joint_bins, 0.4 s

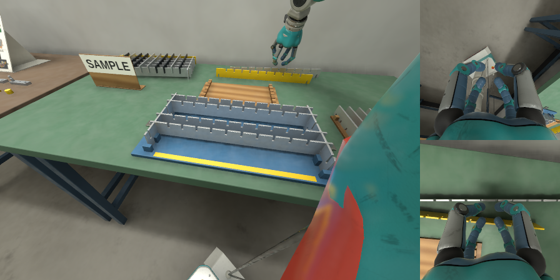R joints 27 85 -44 68 -102 54 -1, 421 -735 76, 24 -30 -93, -97 2 -25, 27, tips 0 -20 123, 20 0 123, 0 20 123, -20 0 123. L joints 86 87 -95 119 -84 69 61, 381 373 165, 0 0 -100, 97 24 0, 27, tips 0 20 123, 20 0 123, 0 -20 123, -20 0 123. Torso joints 532. Base. Head -44 44. Camera 135 -57 270, 52 -50 -69, -70 -72 0

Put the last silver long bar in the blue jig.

135 108 124 99 123 121 115 55 128 128 128 128 128 128 128 128 128 128 128 128 128 128 128 128 128 128 128 56 128 128 128 128 128 128 128 128 128 128 128 128 128 128 128 128 128 128
